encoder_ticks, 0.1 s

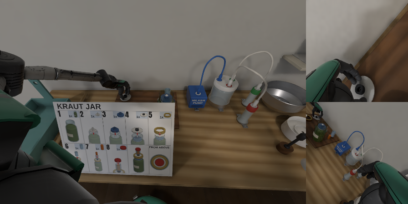R joints 93 78 -66 112 104 -75 -9, 446 -264 382, 1 0 -100, 71 70 1, 96, tips 15 -12 123, 21 106 124, 4 106 125, -13 107 122, -28 104 102. L joints 91 72 -123 80 67 -21 40, 517 497 36, 0 1 -100, -98 -18 0, 36, tips 15 -22 125, 24 -72 126, 6 -73 126, -10 -40 66, -21 -39 60. Torso joints 299. Base. Head 30 42. Camera 102 40 576, 59 37 -72, 50 -87 -4
3112,2933,1295,3320,3235,1198,1948,96,15,-12,123,21,106,124,4,106,125,-13,107,122,-28,104,102,3085,2870,646,2959,2807,1803,2509,36,15,-22,125,24,-72,126,6,-73,126,-10,-40,66,-21,-39,60,299,0,0,2048,2387,2531

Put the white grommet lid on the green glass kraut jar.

3112,2932,1295,3320,3235,1198,1948,96,15,-12,123,21,106,124,4,106,125,-13,107,122,-28,104,102,3085,2871,648,2962,2801,1804,2513,36,15,-21,125,24,-72,126,6,-73,126,-10,-40,66,-21,-39,60,299,0,0,2048,2386,2531
